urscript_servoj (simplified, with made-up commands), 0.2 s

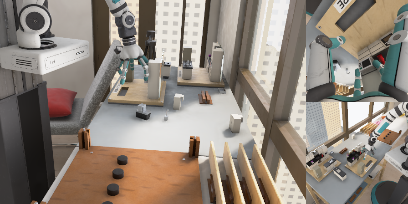R joints -40 15 136 -18 19 42, 383 243 103, 20 4 -98, 95 24 20, 100, tips 0 -58 147, 113 -37 129, 31 49 147, -32 48 147, -113 -36 129. Torso joints 762. Base. Camera 927 -974 518, -33 87 -37, 93 36 4
servoj([-0.7031, 0.2663, 2.3791, -0.3057, 0.3276, 0.7369])
rq_move(93)
set_thumb([0.000, -0.058, 0.147])
set_index([0.113, -0.037, 0.129])
set_middle([0.031, 0.049, 0.147])
set_ring([-0.032, 0.048, 0.147])
set_little([-0.113, -0.036, 0.129])
set_torso([0.762])
set_base([0.000, 0.000, 0.0000])

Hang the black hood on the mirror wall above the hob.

rq_move(94)
set_index([0.113, -0.036, 0.129])
set_middle([0.034, 0.047, 0.147])
set_ring([-0.034, 0.047, 0.147])
set_base([0.000, 0.000, 0.0001])
